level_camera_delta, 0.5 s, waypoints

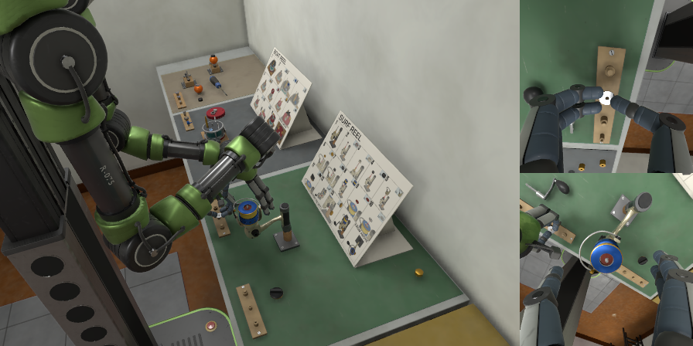R -114 725 796, 0 100 0, 85 0 -53, 126, tips 0 -73 146, 12 73 147, -12 72 147. L -227 906 925, -1 100 -1, -95 -1 -31, 9, tips 0 14 130, 12 -12 131, -12 -13 131. Base. Camera 1725, -6 62 78, 99 10 0

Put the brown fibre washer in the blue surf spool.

R518499454499521500480t500512499i500487500m500488499 L505451494501474485491t500494497i500504498m500503498 B500500500
